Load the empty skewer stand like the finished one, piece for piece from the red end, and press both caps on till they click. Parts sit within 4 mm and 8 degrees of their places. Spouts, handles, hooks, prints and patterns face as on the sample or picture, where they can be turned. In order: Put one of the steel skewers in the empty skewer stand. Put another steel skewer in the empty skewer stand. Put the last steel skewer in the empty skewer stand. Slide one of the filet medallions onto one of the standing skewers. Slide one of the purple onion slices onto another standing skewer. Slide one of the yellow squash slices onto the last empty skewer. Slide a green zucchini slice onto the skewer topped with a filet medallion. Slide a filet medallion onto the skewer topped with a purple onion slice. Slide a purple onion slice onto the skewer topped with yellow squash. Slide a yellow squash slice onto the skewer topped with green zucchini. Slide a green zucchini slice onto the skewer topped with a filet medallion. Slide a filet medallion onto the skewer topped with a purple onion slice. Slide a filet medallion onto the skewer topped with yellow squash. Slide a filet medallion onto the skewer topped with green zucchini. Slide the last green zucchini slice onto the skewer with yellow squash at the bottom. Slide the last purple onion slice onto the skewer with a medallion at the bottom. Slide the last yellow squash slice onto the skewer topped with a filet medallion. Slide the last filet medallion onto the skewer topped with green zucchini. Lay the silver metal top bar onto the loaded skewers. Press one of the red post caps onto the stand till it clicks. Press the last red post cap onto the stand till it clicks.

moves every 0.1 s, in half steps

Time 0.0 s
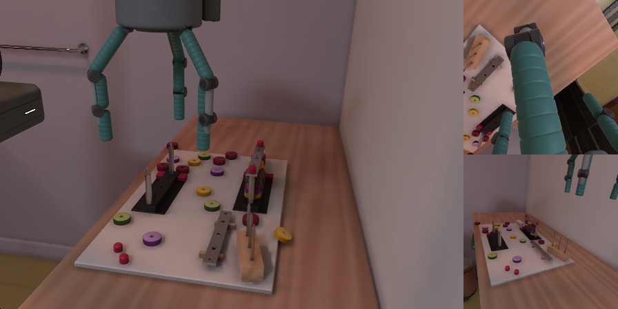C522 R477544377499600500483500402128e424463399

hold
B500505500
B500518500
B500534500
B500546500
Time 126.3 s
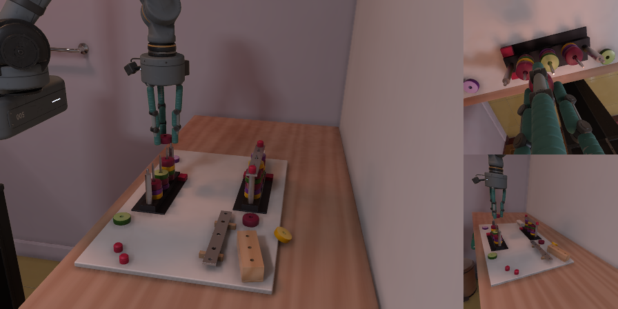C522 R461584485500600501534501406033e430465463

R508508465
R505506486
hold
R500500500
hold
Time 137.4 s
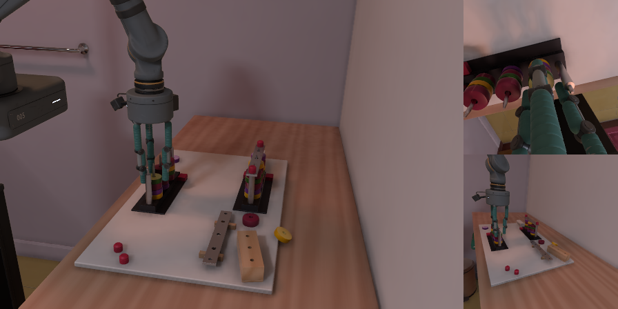C522 R456600469500600500534500406042e428477454

R500438500
R498420504
R500424528500504500500
R501442556498508500503
R503470582498512502500
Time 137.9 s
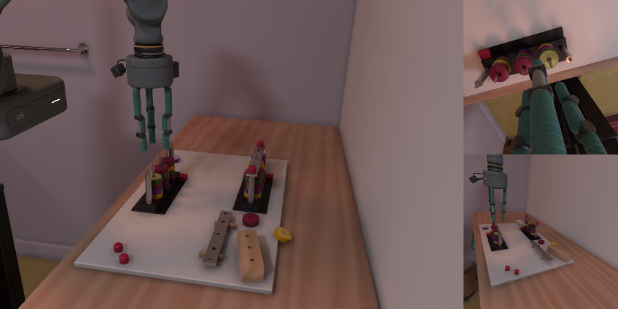C522 R456583475501600500531500405042e420468452

R502494600500514502504
R502506606500516502500
R502506604500518500500
R502512602500518500500
R502522602502516500503e520536569
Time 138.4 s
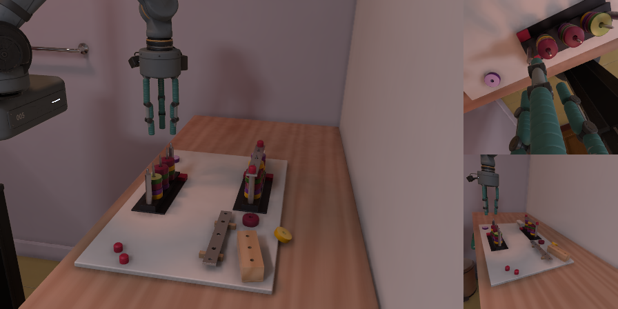C522 R457584505500600499514499401047e426472470

R503538596502514500500e518546565
R501552588502512500500e520548567
R502564580502512498500e522554571
R504568576502512498500e520558567
R502568568502510500500
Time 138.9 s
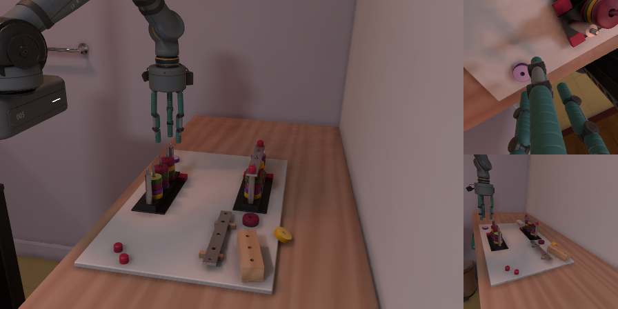C522 R457600528499600499502499400049e432486489

R501560558504508500503
R502542538504506498500
R501526520502504498500
R500512508
hold
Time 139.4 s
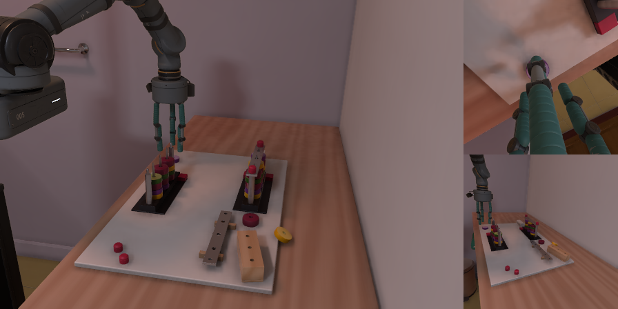C522 R457608535500600499498499400052e434495498

hold
hold
hold
hold
R504514502
R506528502
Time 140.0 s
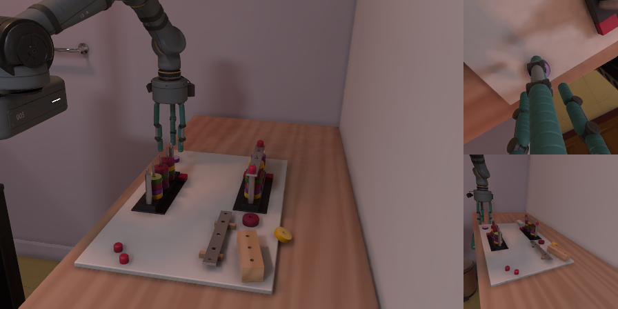C522 R458608535500600500498500400052e434496498

R506538500
R504538500
R502528498
R502516500
hold
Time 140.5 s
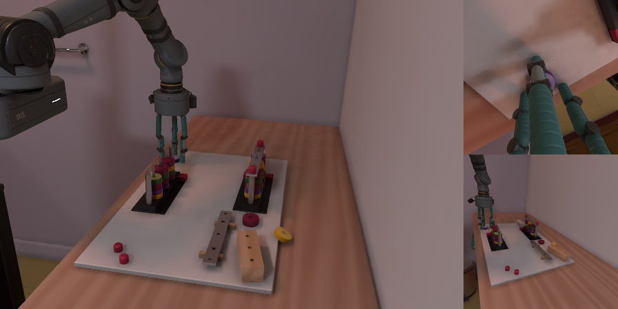C522 R459617535500600500499500400052e436502500

hold
R498500500500500500480
hold
R500500500
hold
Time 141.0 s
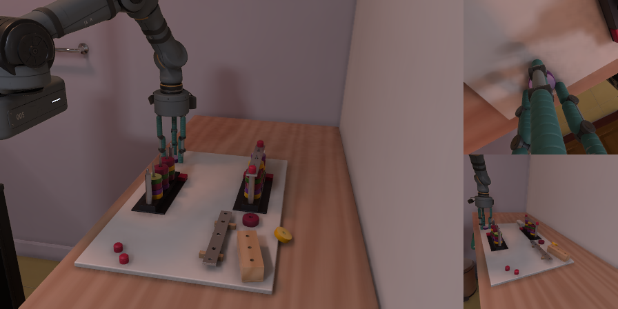C522 R459617535500600500499500400038e436502500

hold
hold
R500498500500500500494
R500486498
R500468494
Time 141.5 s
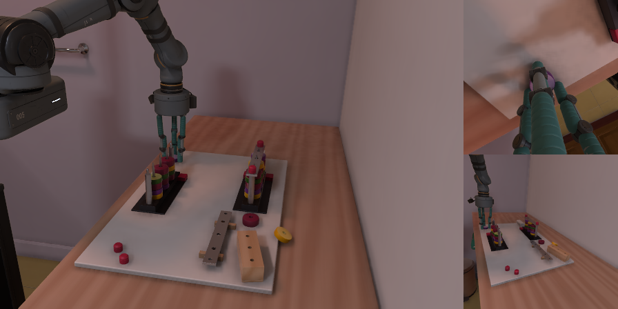C522 R459617535500600500499500400036e436501500

R503446478500496500500
R506432458500490500500
R507426442500484500500
R508428431498484502500
R510432427498482502500
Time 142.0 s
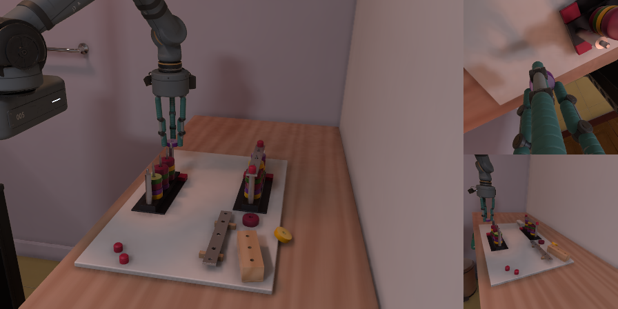C522 R460601526501600501507501400035e433486487

R512438423498482500500
R513448415498480500500
R511462411498478500500
R511478413498478500500
R512488423498482500500
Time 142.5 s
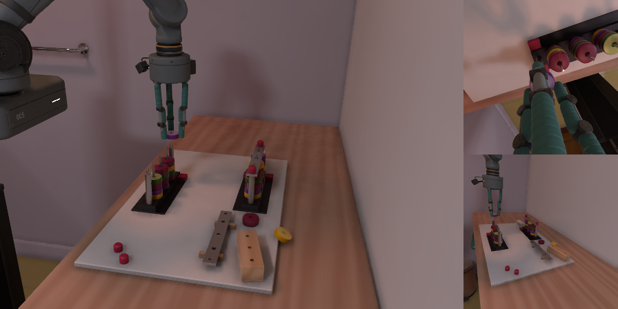C522 R463586501501600501527500404035e430475469

R509496445498486502500
R506498468498492500500
R503500486
hold
hold
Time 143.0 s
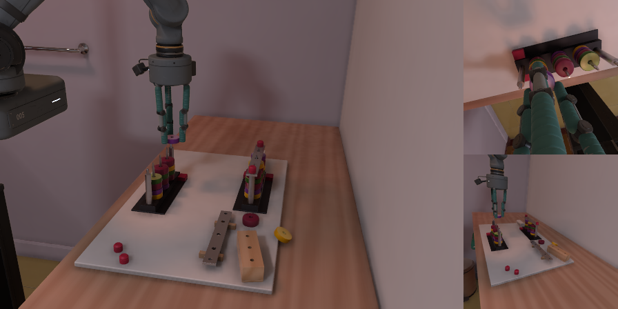C522 R464585493500600500534500406035e429473464

hold
R488506507
R479514511
R480520509e492514508
R488524505
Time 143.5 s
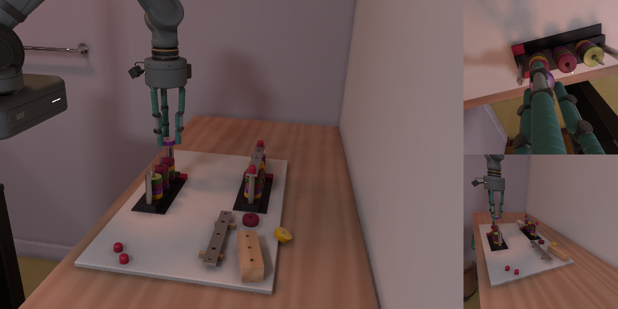C522 R461588494501600499534499406035e428474466

R494530500
R498534500
R498534500
R498546498500500502500
R500550498
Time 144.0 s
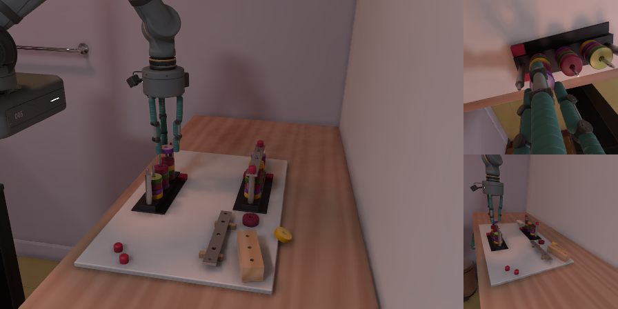C522 R460594495501600500534500406035e430478468

R500544496
R500532496
R498524496
hold
hold
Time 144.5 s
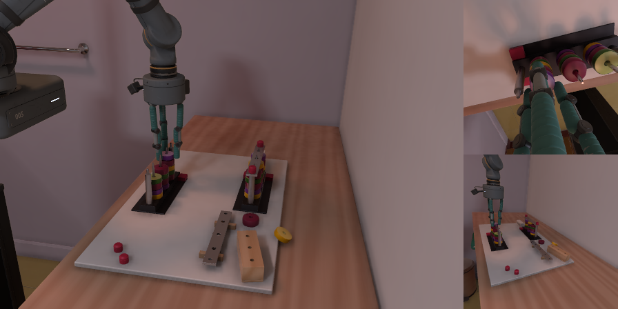C522 R460598495501600501534500406035e431480469

R500522498498500502490
R500524498
R500524498
hold
hold
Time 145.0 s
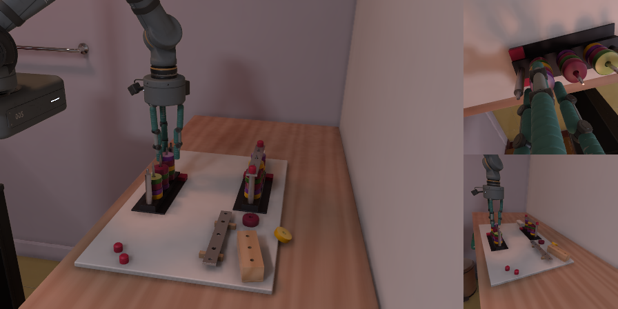C522 R460598495501600500534500406034e431480469

hold
hold
R498512498
R498504498500500502510
R498502498500500502507
hold
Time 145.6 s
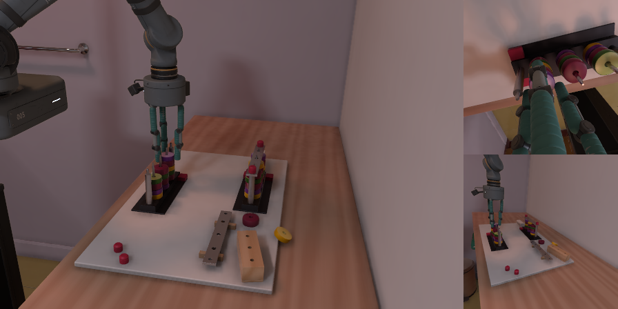C522 R460599495500600500534500406042e431480469

hold
R500496500
R502482500
R502464500
R502438500
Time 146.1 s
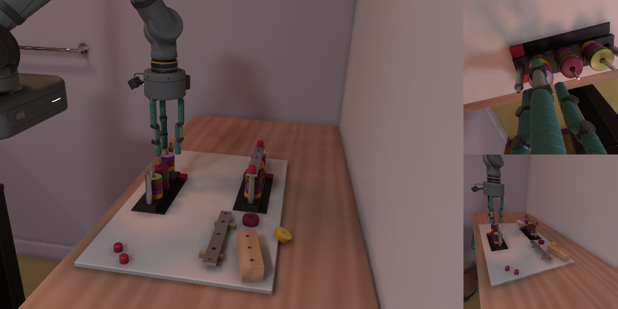C522 R460593494500600500534500406042e430478468

R506420494500502500500
R529432476498512500500
R556458459498522500503
R577482446500528500500
R587496439500532502500
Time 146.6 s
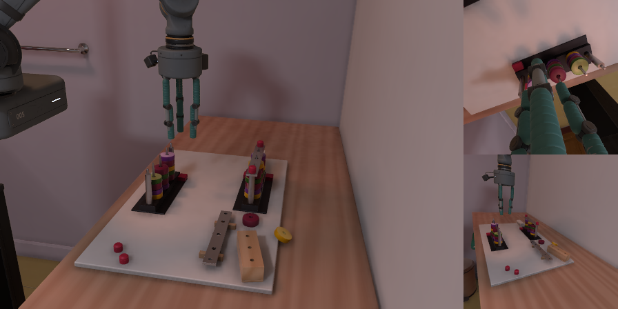C522 R471580487500600500520500402045e431472460

R585500437500534506500
R585500437501534510500
R585502437499532512500
R585502435499532514500
R585500435499530514503
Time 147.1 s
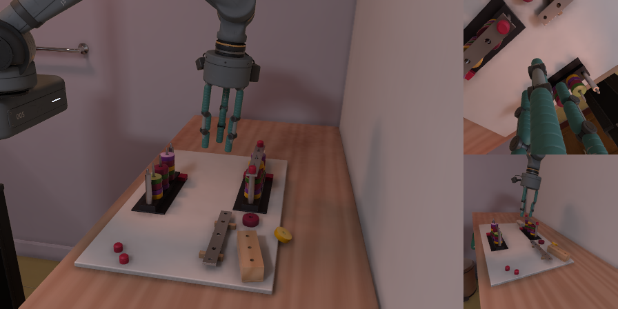C522 R496580468488599502486501401045e450481453

R583500437499528512500
R577502442497528512500
R569502448495530512500
R548506463494522508500
R529512478496514504500
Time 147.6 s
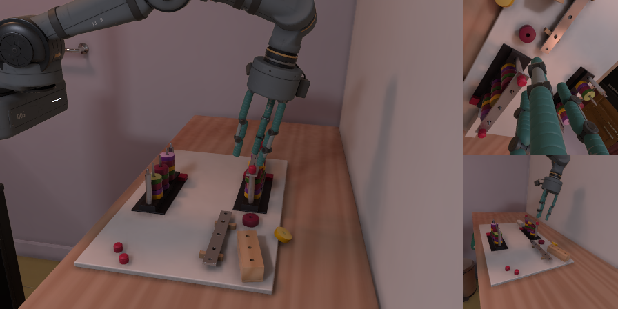C522 R513581455477597504463496407048e470498450

R519512485496508502500
R519512485498508502500
R521514485498508504500
R521514483496508506500e529588512
R515512489498506504503e521584517
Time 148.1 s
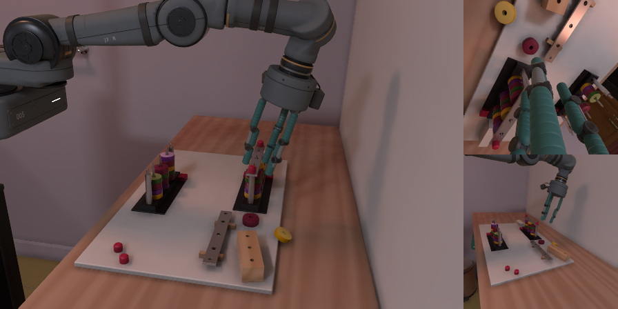C522 R518584450474596505456493410048e477513452

R506508496498504500500e511540509
Re502506506
hold
hold
R500502502
